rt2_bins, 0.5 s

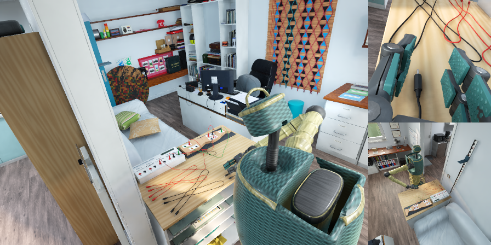R 495 -269 881, 33 89 -31, 94 -34 1, 44. Base. Camera -257 654 1954, 69 -54 -48, -66 -74 -13

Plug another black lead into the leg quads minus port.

0 128 130 118 130 127 160 200 128 128 128
